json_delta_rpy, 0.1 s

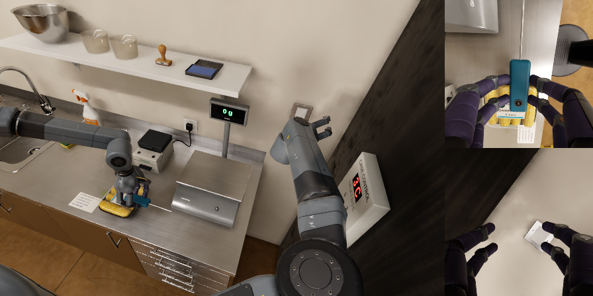R 885 -542 415, 90 -37 -24, 15 77 -61, 89, tips 22 -54 176, 22 54 176, -22 54 176, -22 -54 176. L 520 79 117, 0 -1 -100, -100 0 0, 33, tips 22 27 175, 22 -25 175, -22 -26 175, -22 26 175. Camera 112 -382 938, 70 18 -69, 30 -95 6

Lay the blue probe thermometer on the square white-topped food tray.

{"left": {"position": {"x": 2.4, "y": 23.4, "z": -0.7}, "grip": 0.12}}
